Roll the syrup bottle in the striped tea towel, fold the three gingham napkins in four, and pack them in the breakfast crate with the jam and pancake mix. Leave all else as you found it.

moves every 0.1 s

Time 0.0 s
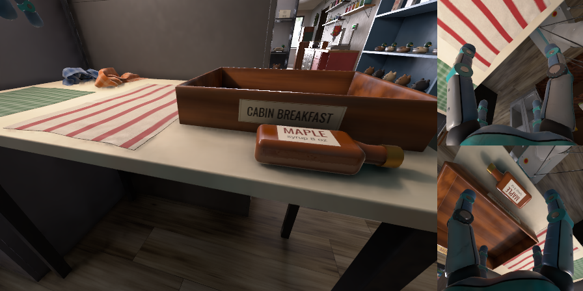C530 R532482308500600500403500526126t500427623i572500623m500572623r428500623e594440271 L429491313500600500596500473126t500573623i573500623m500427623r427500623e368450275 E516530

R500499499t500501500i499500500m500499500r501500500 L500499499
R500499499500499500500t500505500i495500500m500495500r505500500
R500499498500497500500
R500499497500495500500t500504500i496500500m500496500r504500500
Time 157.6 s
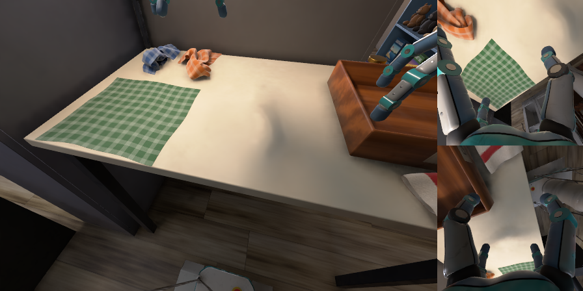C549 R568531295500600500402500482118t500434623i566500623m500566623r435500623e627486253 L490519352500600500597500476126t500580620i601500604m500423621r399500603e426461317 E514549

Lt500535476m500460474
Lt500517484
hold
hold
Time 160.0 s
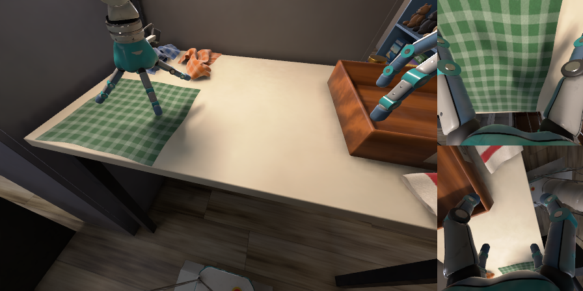C549 R568531295500600500402500482118t500434623i566500623m500566623r435500623e627486253 L461561343500600500588500547126t500605600i603500602m500396600r396500601e402480309 E514549

L492512498500494500500
L494507499500496500500
L497503499
L499500499
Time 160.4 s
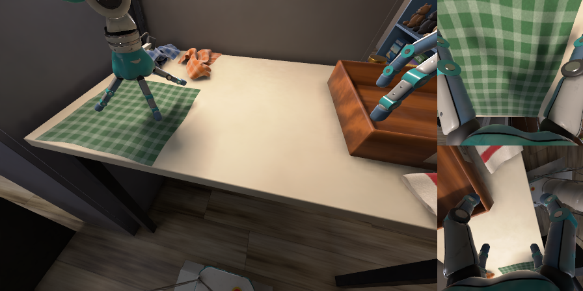C549 R568531295500600500402500482118t500434623i566500623m500566623r435500623e627486253 L459564343500600500586500551126t500605599i603500602m500396600r396500601e401482307 E514549

L500499499
hold
L500499499
L499501499
L499504500
L498507500
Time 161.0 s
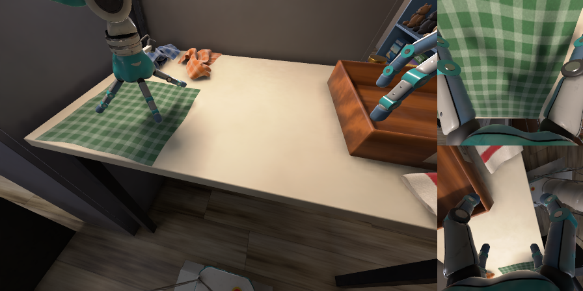C549 R568531295500600500402500482118t500434623i566500623m500566623r435500623e627486253 L459566343500600500586500551126t500605599i603500602m500396600r396500601e401483307 E514549

L497509500
L497510500
L497511501
L497510501
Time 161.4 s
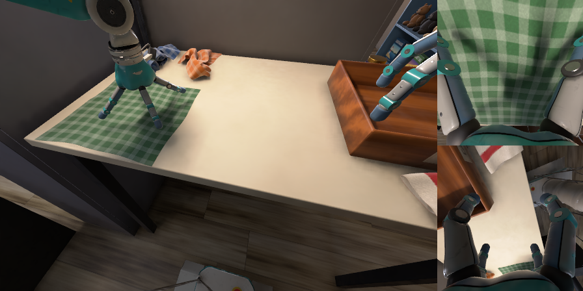C549 R568531295500600500402500482118t500434623i566500623m500566623r435500623e627486253 L458571343500600500586500551126t500605599i603500602m500396600r396500601e402486307 E514549

L497510500
L498508500
L498505500
L498502500
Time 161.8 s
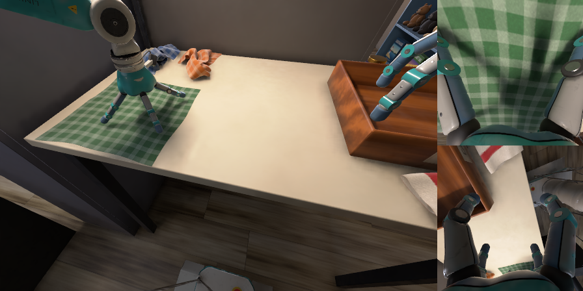C549 R568531295500600500402500482118t500434623i566500623m500566623r435500623e627486253 L457574344500600500586500551126t500605599i603500601m500396600r396500601e403488307 E514549

L499500499
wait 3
L500499499
L500500499
L500501499
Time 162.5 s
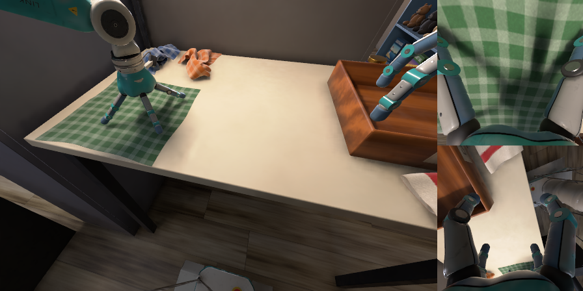C549 R568531295500600500402500482118t500434623i566500623m500566623r435500623e627486253 L457575344500600500586500551126t500605599i603500601m500396600r396500601e403488306 E514549

hold
L500500500
L500500500
L500501499
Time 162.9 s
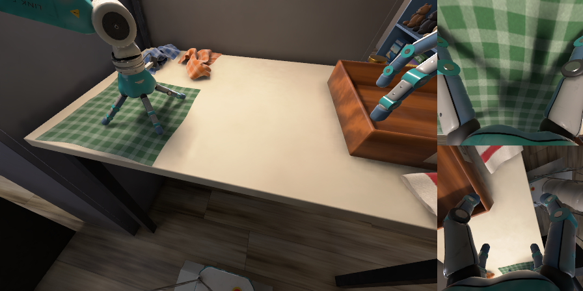C549 R568531295500600500402500482118t500434623i566500623m500566623r435500623e627486253 L457576344500600500586500551126t500605599i603500601m500396600r396500601e403488306 E514549

hold
hold
hold
L501499499
L503500499
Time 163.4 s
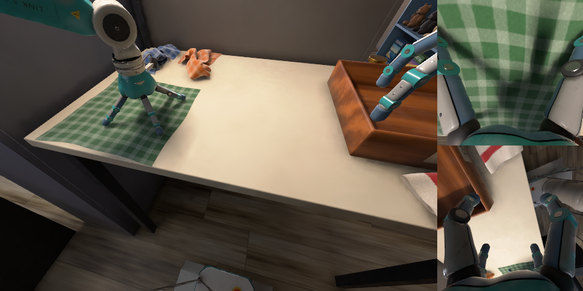C549 R568531295500600500402500482118t500434623i566500623m500566623r435500623e627486253 L457576344500600500586500551126t500605599i603500601m500396600r396500601e403489306 E514549

L505501499
L507500498
L509500498
L511500498i502500498
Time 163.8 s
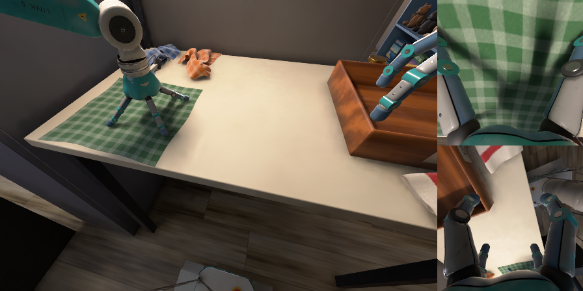C549 R568531295500600500402500482118t500434623i566500623m500566623r435500623e627486253 L460577343500600500586500551126t500605599i604500600m500396600r396500600e405490307 E514549

L513500497m500498498
L515500497i502500497r498500498
L517500496m500498497
L520500496r498500497
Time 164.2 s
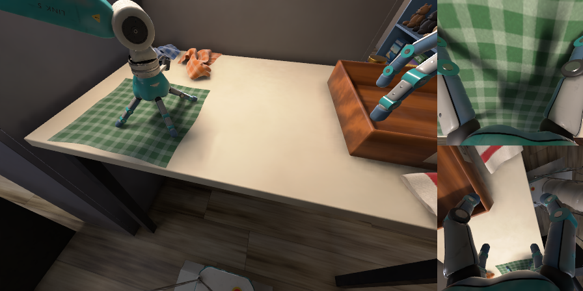C549 R568531295500600500402500482118t500434623i566500623m500566623r435500623e627486253 L466577342500600500586500551126t500605599i604500600m500396600r396500601e410491308 E514549

L520500496m500497497
L521500496r498500497
L520500496r497500496
L521500496m500497496
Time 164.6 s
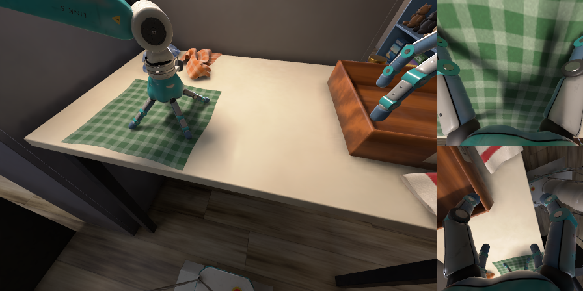C549 R568531295500600500402500482118t500434623i566500623m500566623r435500623e627486253 L475577341500600500586500551126t500605599i604500600m500396600r396500600e416492310 E514549

L521500495i503500497m500497496
L520500495
L520500496m500497496r498500497
L521500495i503500496
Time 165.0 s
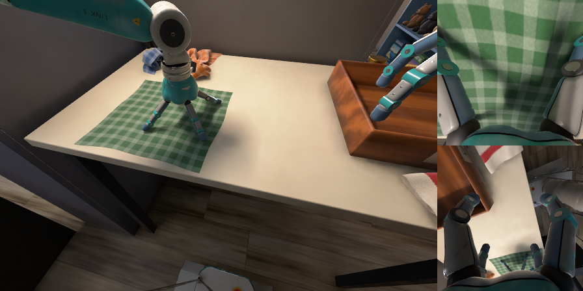C549 R568531295500600500402500482118t500434623i566500623m500566623r435500623e627486253 L483577339500600500586500551126t500605599i604500600m500396600r395500599e423493311 E514549

L521500495i503500496
L520500495
L520500496i503500495m500497495
L521500496
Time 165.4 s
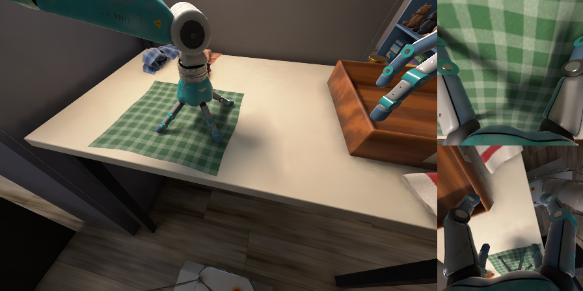C549 R568531295500600500402500482118t500434623i566500623m500566623r435500623e627486253 L492577338500600500586500551126t500605599i605500600m500395600r396500600e430495311 E514549

L521500496r497500496
L521500495m500497495
L521500495
L521500495
